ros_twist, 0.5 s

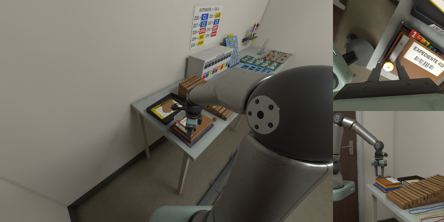R 425 32 78, 1 0 -100, 98 -21 1, 42. Base. Head 0 42. Camera 16 150 588, 74 0 -67, 0 -100 0

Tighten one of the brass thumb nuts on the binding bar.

twist: {linear: {x: 0.000, y: 0.000, z: 0.000}, angular: {x: 0.00, y: 0.00, z: 2.06}}
gripper: {position: 0.042}
cmd_vel: {linear: {x: 0.000, y: 0.000}, angular: {z: 0.000}}
head: {pan: 0.00, tilt: 0.00}
